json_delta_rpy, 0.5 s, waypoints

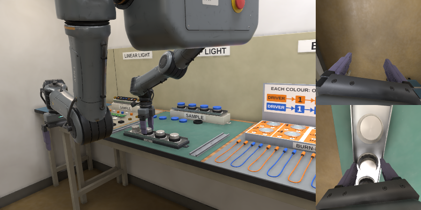R 597 -271 46, 0 0 -100, 41 -91 0, 67. L 500 199 132, 0 0 -100, 0 100 0, 94. Base. Camera -436 466 450, 77 -61 -21, -63 -77 -6

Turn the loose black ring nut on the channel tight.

{"right": {"position": {"x": 0.5, "y": 0.3, "z": 0.6}, "rotation": {"roll": 0.0, "pitch": 0.0, "yaw": 51.7}, "grip": 0.69}, "left": {"position": {"x": 0.1, "y": 0.2, "z": 0.1}}}
